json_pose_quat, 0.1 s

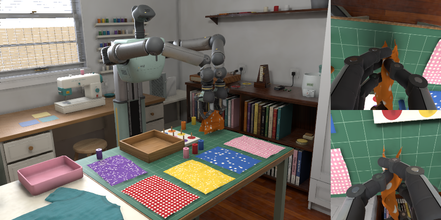R 590 37 131, 0 -1 -100, -100 -1 0, 0, tips 0 3 142, 23 -3 145, 0 21 146, -23 11 146. L 576 168 125, 0 -1 -100, 100 2 0, 0, tips 0 6 147, 23 0 145, 0 -11 149, -23 0 145. Base. Camera 1647 -1204 624, -72 64 -27, 67 74 -4
{"right": {"position": [0.590, 0.037, 0.131], "rotation": [0.003, 0.710, -0.704, 0.001], "gripper": 0.000, "thumb": [0.000, 0.003, 0.142], "index": [0.023, -0.003, 0.145], "middle": [0.000, 0.021, 0.146], "ring": [-0.023, 0.011, 0.146]}, "left": {"position": [0.576, 0.168, 0.125], "rotation": [0.005, 0.699, 0.715, -0.002], "gripper": 0.000, "thumb": [0.000, 0.006, 0.147], "index": [0.023, 0.000, 0.145], "middle": [0.000, -0.011, 0.149], "ring": [-0.023, 0.000, 0.145]}, "base": [0.000, 0.000, 0.000]}

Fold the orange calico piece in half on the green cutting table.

{"right": {"position": [0.591, 0.037, 0.137], "rotation": [0.003, 0.709, -0.705, 0.001], "middle": [0.000, 0.020, 0.146], "ring": [-0.023, 0.010, 0.146]}, "left": {"position": [0.579, 0.168, 0.136], "rotation": [0.005, 0.702, 0.712, -0.003], "thumb": [0.000, -0.006, 0.142], "index": [0.023, -0.001, 0.145], "middle": [0.000, -0.001, 0.145]}}
